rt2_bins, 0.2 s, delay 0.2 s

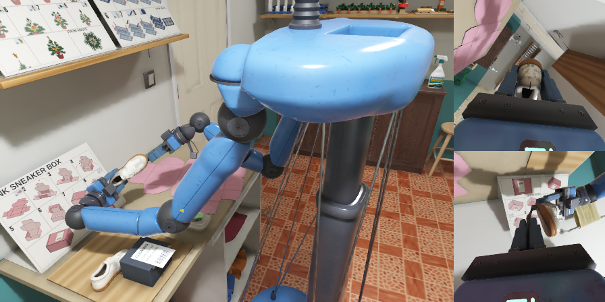R 553 98 254, 61 58 -54, -60 78 17, 9. L 621 212 202, 32 -95 4, 49 19 85, 45. Base. Camera -282 793 807, 51 -73 -46, -83 -56 -3

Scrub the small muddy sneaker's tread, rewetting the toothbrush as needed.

0 106 118 144 124 125 121 255 128 128 128 128 128 128 159 128 128 128
